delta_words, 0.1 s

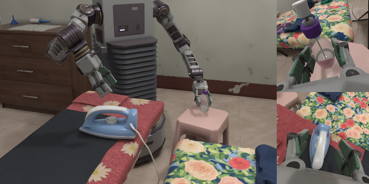R -125 376 948, 55 84 -5, -11 1 -99, 81. L 375 662 1410, 6 46 -88, -100 0 -7, 55. Camera 781, -1 39 92, 100 2 0

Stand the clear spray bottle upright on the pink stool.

R right 0 L down 1 away 1 close 11
